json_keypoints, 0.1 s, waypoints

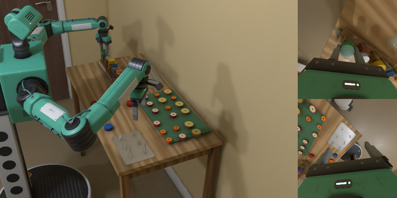R 502 -401 285, 0 0 -100, -56 -83 0, 110. L 544 578 108, -1 1 -100, 48 -87 -1, 44. Base. Camera 151 -1577 1154, 26 79 -55, 95 -31 1
{"right": {"points": [502.2, -401.1, 404.9, 537.9, -346.8, 285.0, 465.6, -454.8, 284.9]}, "left": {"points": [545.0, 576.5, 227.6, 559.9, 549.8, 107.2, 528.9, 605.8, 107.9]}, "base": [0.0, 0.0, 0.000]}

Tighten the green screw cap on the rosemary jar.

{"right": {"points": [501.7, -402.0, 404.9, 537.5, -347.5, 285.0, 465.2, -455.5, 284.8]}, "left": {"points": [543.8, 576.1, 227.9, 549.8, 551.0, 107.8, 537.2, 601.1, 107.9]}, "base": [-0.1, 0.2, 0.000]}
